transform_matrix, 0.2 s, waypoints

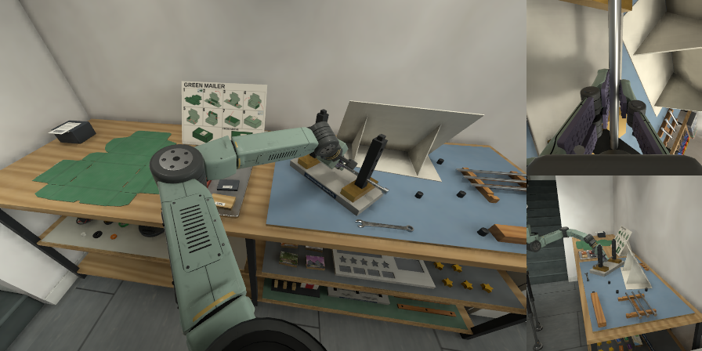R 839 -259 107, 51 -49 -71, 43 -56 70, 10. Base. Camera 240 3 558, 75 3 -66, 3 -100 0
matrix: 0.742 0.433 0.512 0.839 0.666 -0.562 -0.491 -0.259 0.075 0.705 -0.705 0.107; gripper: 0.010
base: 0.000 0.000 0.000

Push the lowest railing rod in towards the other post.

matrix: 0.742 0.431 0.513 0.849 0.666 -0.561 -0.492 -0.250 0.076 0.707 -0.703 0.108; gripper: 0.000
